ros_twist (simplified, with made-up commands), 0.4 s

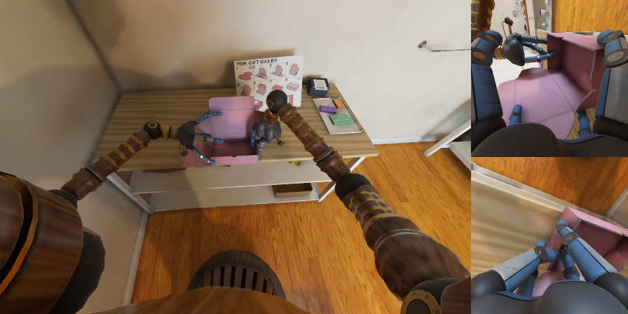R 708 -39 865, -2 9 -100, 22 97 9, 0, tips 0 32 153, 34 -1 191, 2 40 191, -33 3 190. L 670 186 930, 23 -92 -30, -73 4 -68, 195, tips 0 118 174, 117 0 174, 1 -118 174, -124 -4 171. Base. Head 8 55. Camera 103 12 1608, 57 8 -82, 14 -99 0

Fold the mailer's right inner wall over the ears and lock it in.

right_twist: {linear: {x: 0.003, y: 0.008, z: 0.041}, angular: {x: 0.00, y: -0.01, z: 0.30}}
right_gripper: {position: 0.000}
right_thumb: {thumb_x: 0.000, thumb_y: -0.002, thumb_z: 0.000}
right_index: {index_x: 0.001, index_y: 0.005, index_z: -0.003}
right_middle: {middle_x: -0.003, middle_y: 0.000, middle_z: 0.000}
right_ring: {ring_x: 0.000, ring_y: 0.000, ring_z: 0.000}
left_twist: {linear: {x: -0.002, y: -0.001, z: -0.002}, angular: {x: 0.00, y: 0.00, z: 0.00}}
left_gripper: {position: 0.195}
left_thumb: {thumb_x: 0.000, thumb_y: 0.000, thumb_z: 0.000}
left_index: {index_x: 0.000, index_y: 0.000, index_z: 0.000}
left_middle: {middle_x: 0.000, middle_y: 0.000, middle_z: 0.000}
left_ring: {ring_x: 0.000, ring_y: 0.000, ring_z: 0.000}
cmd_vel: {linear: {x: 0.000, y: 0.000}, angular: {z: 0.000}}
head: {pan: 0.00, tilt: 0.00}
